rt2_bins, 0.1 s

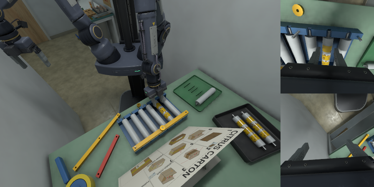R 341 -392 1129, 0 0 -100, 0 100 0, 110. L 405 177 866, 21 14 -97, -55 83 0, 39. Base. Camera 810 135 1454, -63 -8 -78, -1 100 -9

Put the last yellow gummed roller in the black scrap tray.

0 128 128 128 128 128 128 0 128 128 122 128 128 128 165 128 128 128
